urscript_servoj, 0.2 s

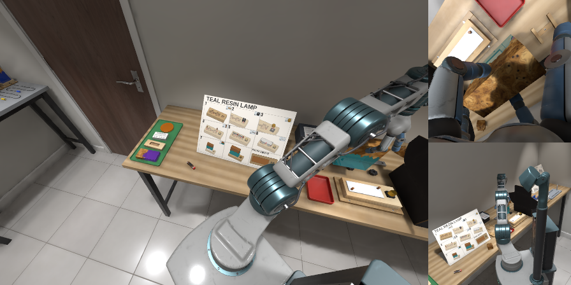R joints 83 19 36 51 2 93 -52, -18 -623 216, 0 0 -100, 62 -79 0, 43, tips 0 -31 156, 108 0 151, 0 31 156, -99 0 155. Torso joints 588. Base. Camera 3 113 699, 53 -41 -74, -61 -79 0
servoj([1.4415, 0.3403, 0.6316, 0.8962, 0.0308, 1.6155, -0.9061])
rq_move(186)
set_thumb([0.000, -0.031, 0.156])
set_index([0.108, 0.000, 0.151])
set_middle([0.000, 0.031, 0.156])
set_ring([-0.099, 0.000, 0.155])
set_torso([0.588])
set_base([0.000, 0.000, 0.0000])

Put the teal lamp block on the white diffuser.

servoj([1.5012, 0.3649, 0.6395, 0.8921, 0.0293, 1.6098, -0.9847])
rq_move(210)
set_thumb([0.000, -0.008, 0.145])
set_index([0.109, 0.000, 0.150])
set_middle([0.000, -0.005, 0.137])
set_ring([-0.098, 0.000, 0.155])
set_base([0.000, 0.000, 0.0002])
